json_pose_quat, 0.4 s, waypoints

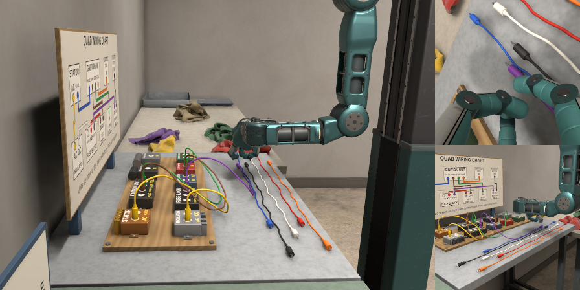R 336 -222 942, 4 -71 -71, -5 70 -71, 15, tips 0 15 130, 14 8 153, -14 8 153. Base. Camera 551 1150 1310, -10 -97 -24, -100 9 3
{"arm": {"position": [0.336, -0.222, 0.942], "rotation": [0.009, -0.028, 0.923, -0.383], "gripper": 0.015, "thumb": [0.000, 0.015, 0.130], "index": [0.014, 0.008, 0.153], "middle": [-0.014, 0.008, 0.153]}, "base": [0.000, 0.000, 0.000]}

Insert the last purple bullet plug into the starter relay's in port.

{"arm": {"position": [0.337, -0.252, 0.909], "rotation": [0.014, -0.039, 0.923, -0.383], "thumb": [0.000, 0.014, 0.133], "middle": [-0.015, 0.008, 0.153]}}
